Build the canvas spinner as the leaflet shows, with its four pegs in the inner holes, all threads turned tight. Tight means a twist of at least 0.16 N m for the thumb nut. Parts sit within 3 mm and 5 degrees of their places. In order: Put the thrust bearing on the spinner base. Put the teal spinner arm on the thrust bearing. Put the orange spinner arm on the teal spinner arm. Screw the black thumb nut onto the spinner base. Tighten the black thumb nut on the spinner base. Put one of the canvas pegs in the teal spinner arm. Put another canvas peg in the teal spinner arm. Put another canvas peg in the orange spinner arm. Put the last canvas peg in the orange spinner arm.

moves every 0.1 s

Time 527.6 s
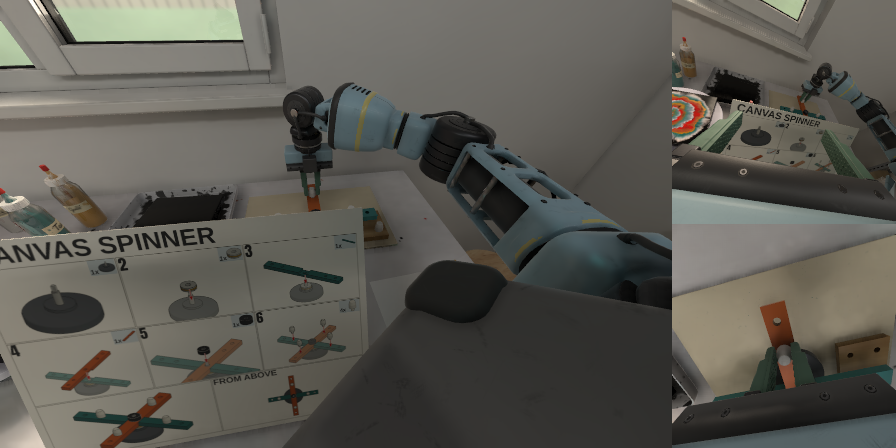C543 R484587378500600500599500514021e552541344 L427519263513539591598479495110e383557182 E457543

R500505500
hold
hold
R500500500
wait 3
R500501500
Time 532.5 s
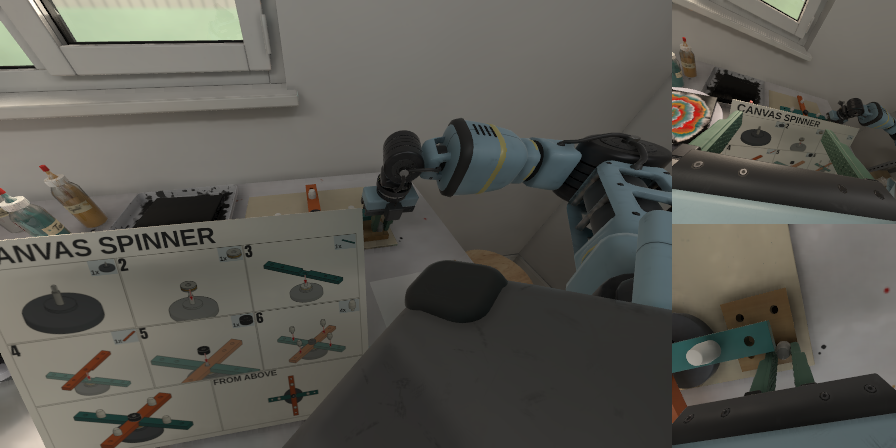C543 R528598355497598518599501515020e606543328 L427519263513539591598479495110e383558181 E457543

hold
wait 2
R500494500
R500487499
R500484497
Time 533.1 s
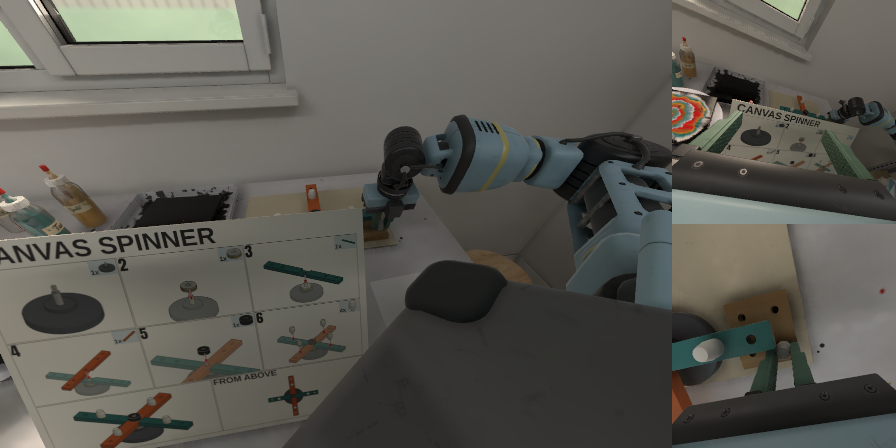C543 R528596355497598518599501515019e606543328 L427519263513539591598479495110e383558181 E457543

R498485495
R488485490
R475484484
R466488479e470497519
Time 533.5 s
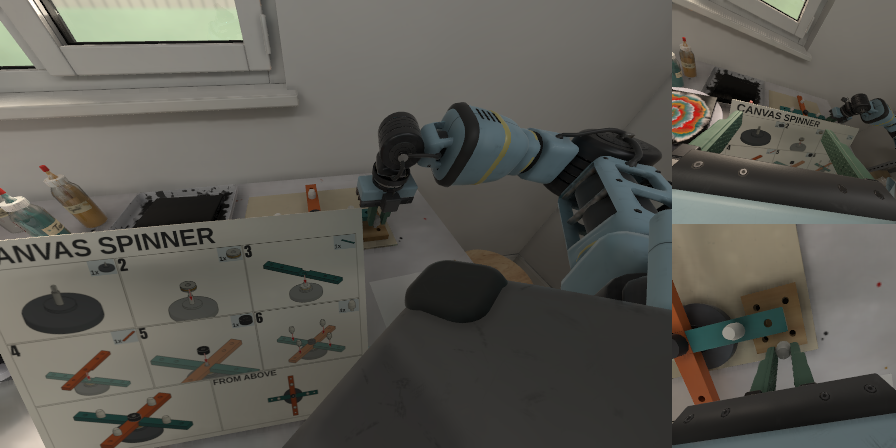C543 R523589350497598518599501515019e601542331 L427519263513539591598479495110e383558181 E457543

R461492476e464495520
R460494475e458497520
R461495474e456497517
R462495475
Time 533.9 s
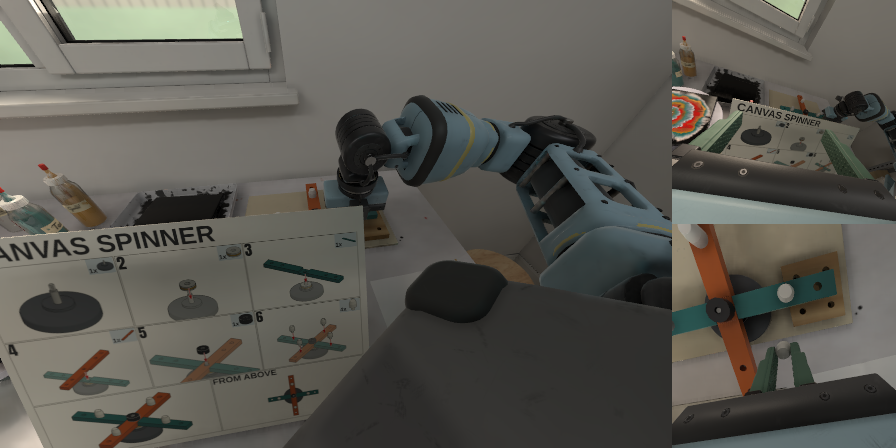C543 R506585339497598519599500515019e584540339 L427519263514539591598478495110e383557182 E457543

R463495477
R471497481
R480497488
R490499494
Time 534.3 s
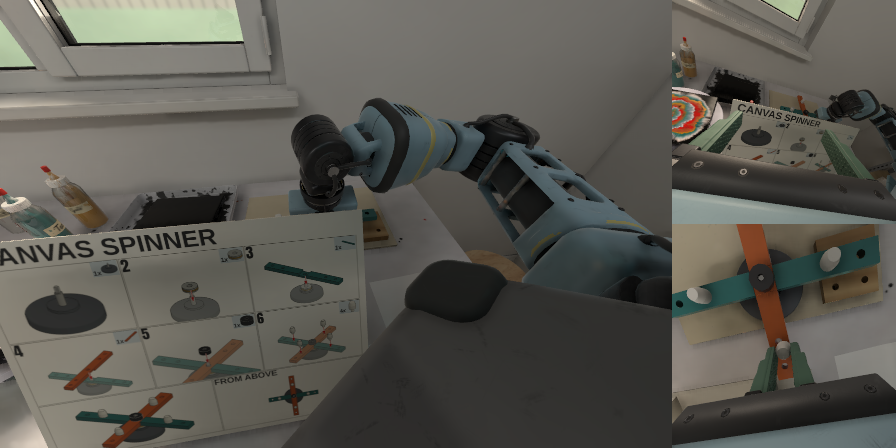C543 R492584331497598519599501515019e568541343 L427520263513539591598479495110e383558181 E457543

hold
hold
hold
hold
R499500504500500500509
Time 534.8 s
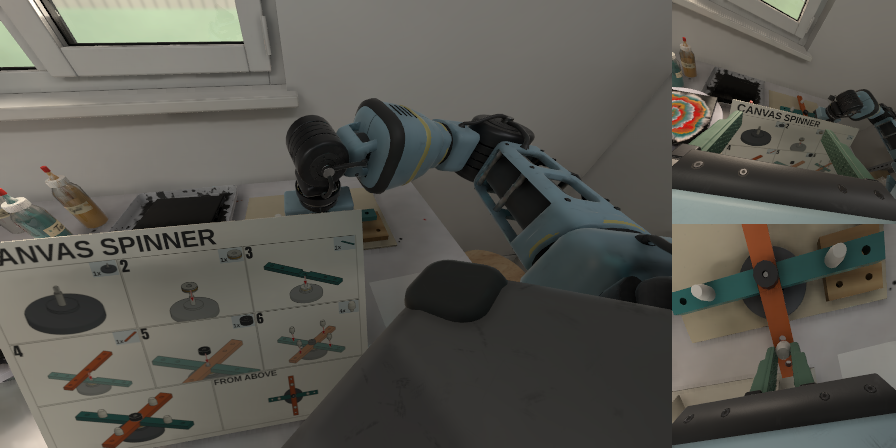C543 R491584331496598518599501515019e567541343 L427520263513539591598479495110e383558181 E457543

R498501508
R498502506500500500509
R499503503
R500502501500500500509
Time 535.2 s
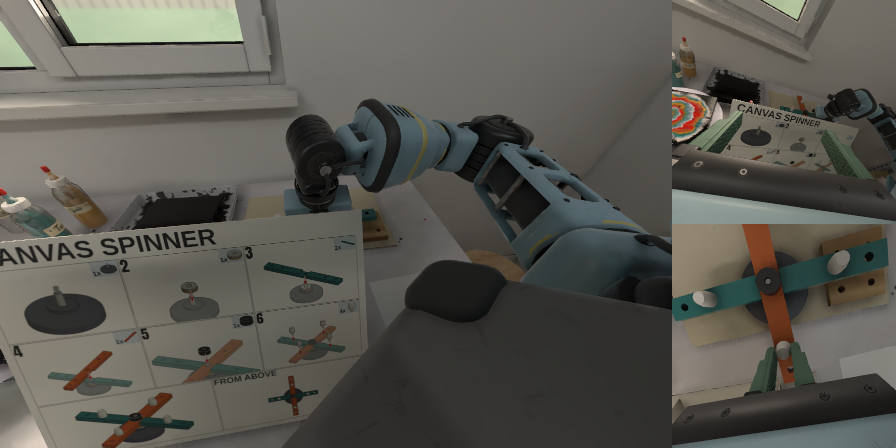C543 R491585333496598518599501515020e567541343 L427520263513539591598479495110e383558181 E457543

hold
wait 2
R500501500
R500502500499500500500
R500502500
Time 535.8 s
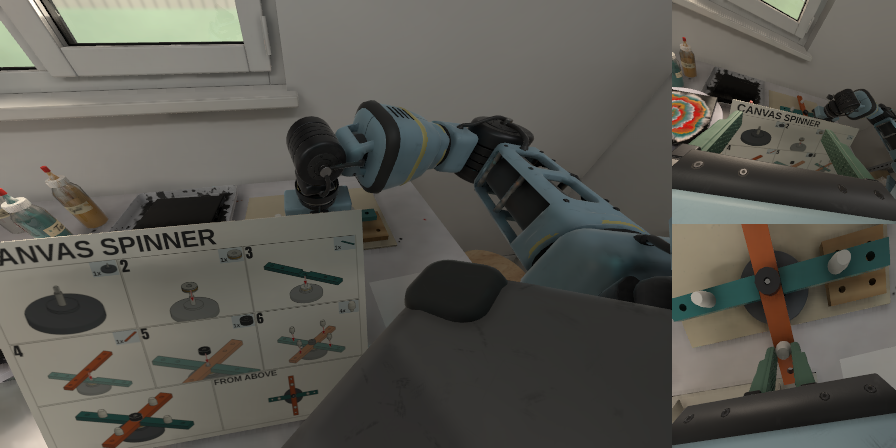C543 R491586333497598518599501515021e567542343 L427520263513539591598479495110e383558181 E457543

R500502500
hold
hold
hold
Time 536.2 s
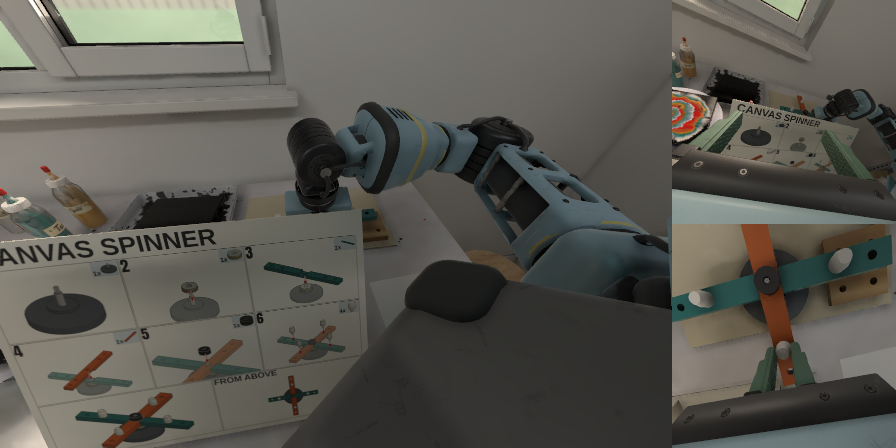C543 R491586333497598517599501515021e567542343 L427520263513539591598479495110e383558181 E457543

hold
hold
hold
R500501500
hold
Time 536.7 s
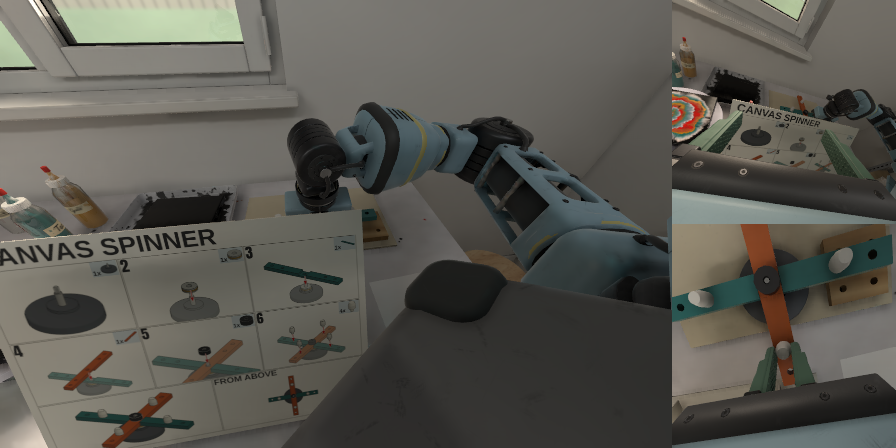C543 R491587333497598517599501515021e567542343 L427520263513539591598479495110e383558181 E457543

hold
hold
R500501500
hold
R500501500
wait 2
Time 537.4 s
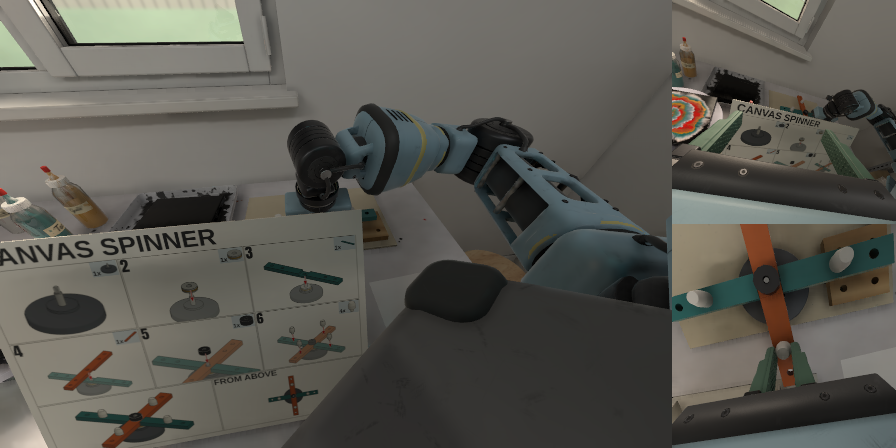C543 R491587333497598517599501515021e567542343 L427520263513539591598479495110e383558181 E457543

hold
R500501500
R500503500
R500505500
R500504500
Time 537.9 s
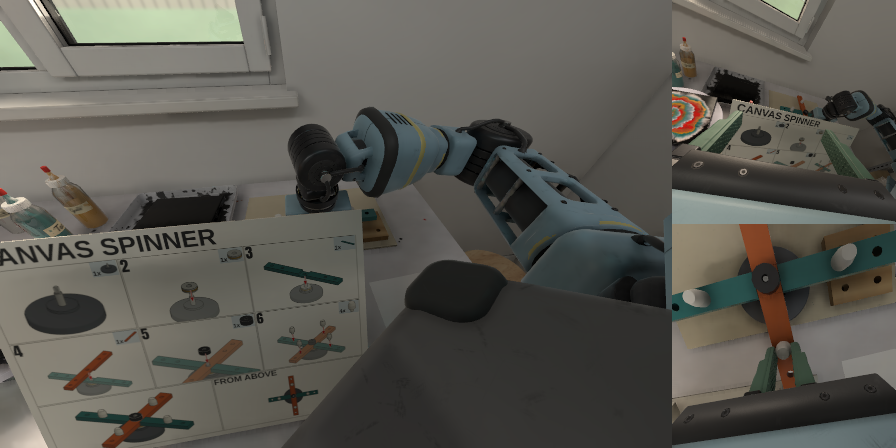C543 R491589333497598517599501515021e567543343 L427520263513539591598479495110e383558181 E457543

R500502500
R500501500
hold
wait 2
R500501500
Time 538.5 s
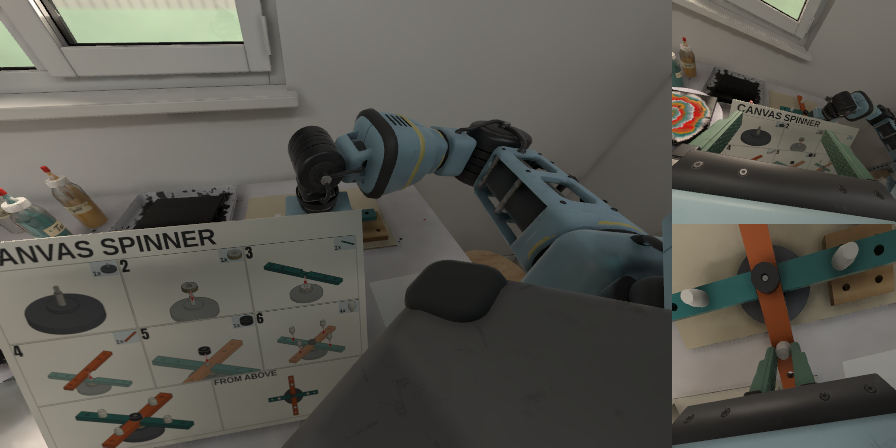C543 R491589333496598517599501515021e567543343 L427520263513539591598479495110e383558181 E457543

hold
hold
hold
hold
R500499500
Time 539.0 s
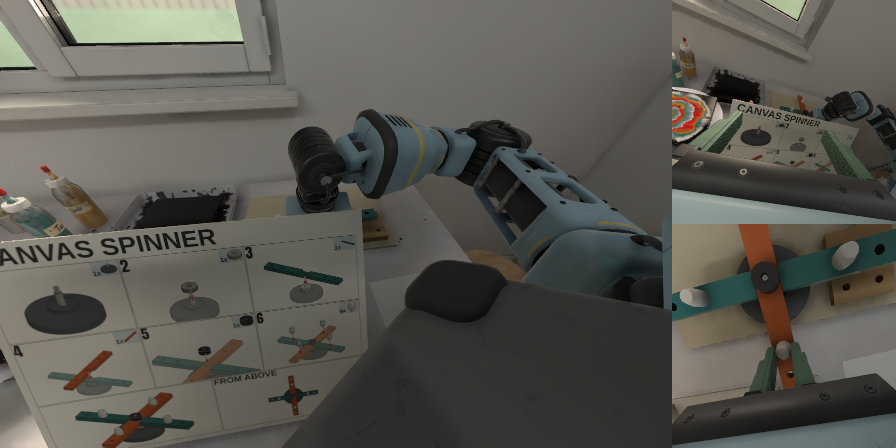C543 R491589333497598517599501515021e567543343 L427520263513539591598479495110e383558181 E457543

hold
R500499500
hold
hold
R500500500500500500513
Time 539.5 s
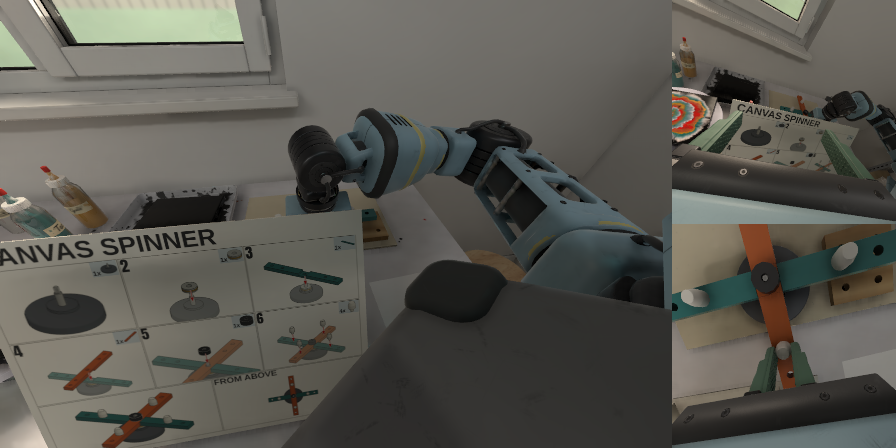C543 R491589333497598517599501515021e567543343 L427520263513539591598479495110e383558181 E457543

hold
hold
hold
R500494500
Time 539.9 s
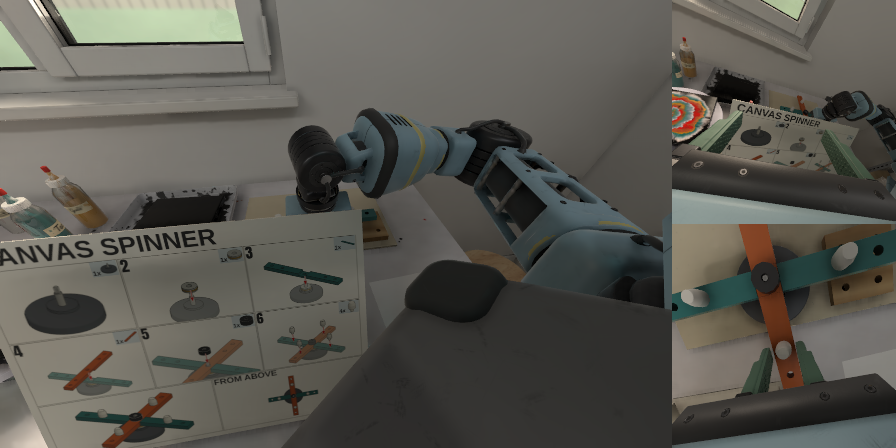C543 R491589333497598517599501515034e567543343 L427520263513539591598479495110e383558181 E457543

R500484500e501490501
R504473501501500502527e505485499
R510464503502499504500
R518461505504499506500
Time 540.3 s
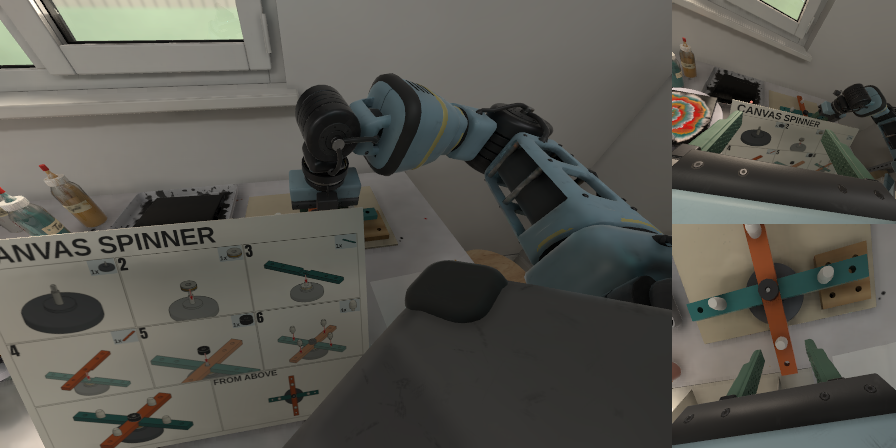C543 R494574334492598520599505516061e571537342 L427518263513539591598479495110e383557182 E457543

R526466506506499508500
R525472506506499508500
R520480504505499506500
R512488502503499504500
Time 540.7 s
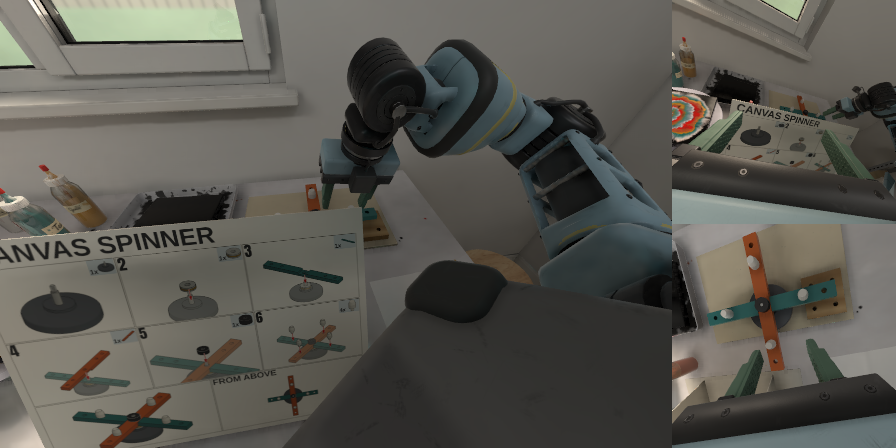C543 R504563336481594528597514518061e585534338 L427519263513539591598479495110e383557182 E457543

R505495501
R501499501
hold
hold
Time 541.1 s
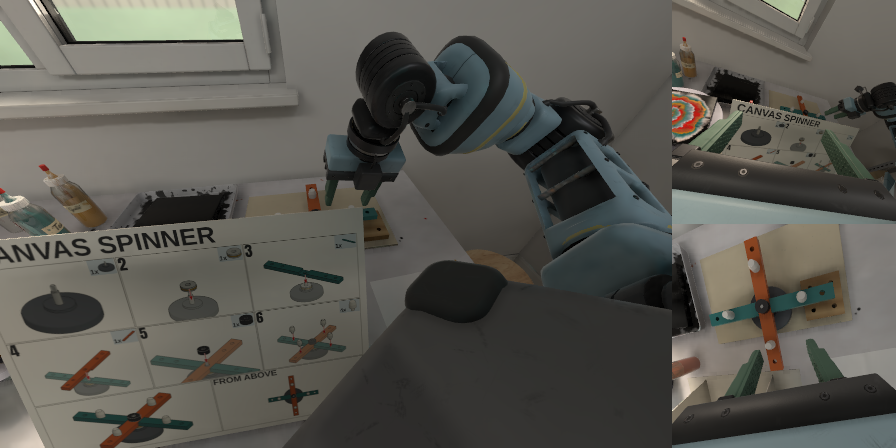C543 R505562336480594528597515518061e587534337 L427519263513539591598479495110e383557182 E457543

hold
hold
hold
hold
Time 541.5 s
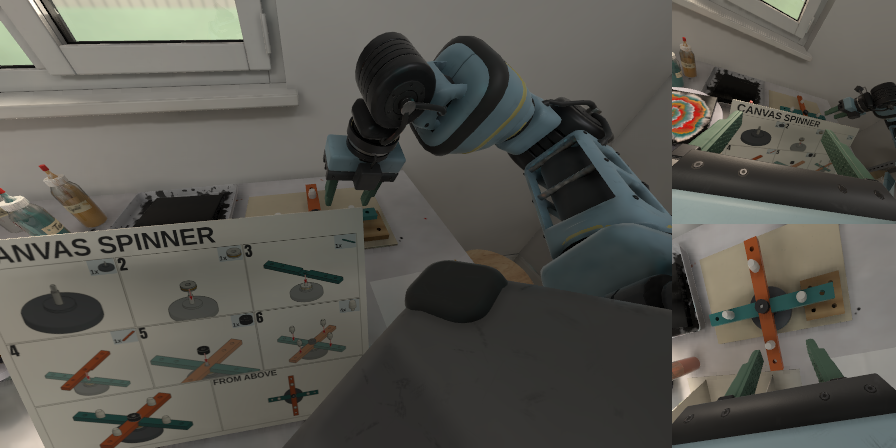C543 R505562336481594528597515518061e587534337 L427519263513539591598479495110e383557182 E457543

hold
hold
hold
hold
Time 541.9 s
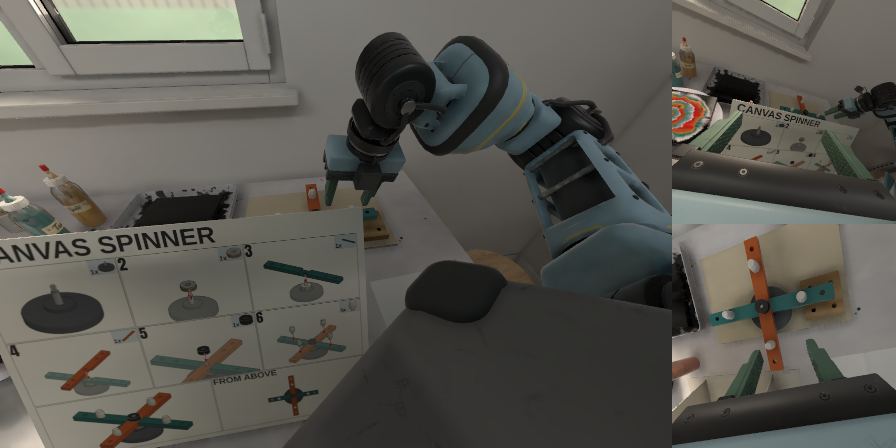C543 R505562336481594528597515518061e587534337 L427519263513539591598479495110e383557182 E457543

done
